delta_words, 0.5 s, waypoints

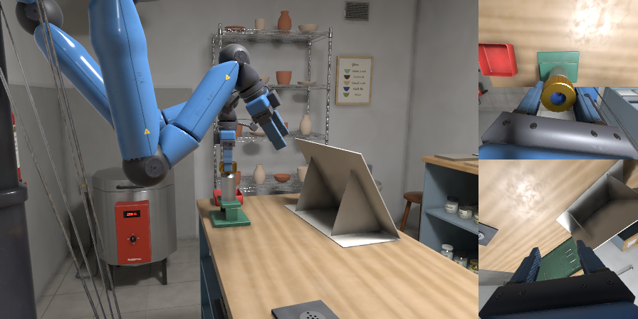R 106 99 912, 52 84 14, 20 -28 94, 70. L -39 225 1191, 0 100 0, 1 0 -100, 58. Base. Camera 414, 0 17 99, 100 1 0

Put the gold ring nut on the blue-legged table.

R right 0 L right 25 up 30 near 28 cw 11 close 10 B500500500
